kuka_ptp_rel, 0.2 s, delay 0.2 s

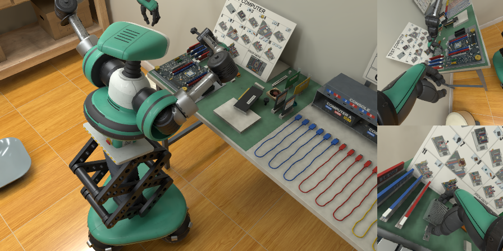R joints 132 9 -115 82 80 -62 79, 632 52 879, 2 1 -100, 100 0 2, 72, tips 15 3 125, 24 91 125, 6 91 125, -10 40 67, -21 39 59. L joints 28 126 -7 100 158 -70 -63, 455 364 1025, 1 0 -100, -49 87 0, 13, tips 15 -33 125, 24 -61 126, 7 -61 126, -10 -41 66, -21 -39 59. Torso joints 129. Base. Camera -416 -951 1964, 44 51 -74, 76 -65 -1

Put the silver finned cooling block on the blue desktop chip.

R: GRIP(61.6)
R: SET_thumb({thumb_x 0.0, thumb_y 1.6, thumb_z 0.0})
R: SET_index({index_x 0.0, index_y -2.4, index_z 0.0})
R: SET_middle({middle_x 0.0, middle_y -2.3, middle_z 0.0})
L: GRIP(13.7)
